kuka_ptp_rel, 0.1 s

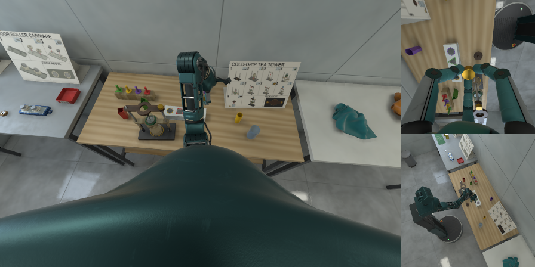R joints -8 32 111 -29 -110 -154, 530 14 334, 0 -1 -100, -81 59 -1, 22, tips 0 -18 152, 17 10 153, -17 10 152. Torso joints 770. Base. Camera 91 4 883, 43 2 -90, 6 -100 0

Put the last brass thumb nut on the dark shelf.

PTP_REL {A1 -2.45, A2 0.48, A3 -0.54, A4 0.98, A5 0.41, A6 -0.65}
GRIP(7.1)
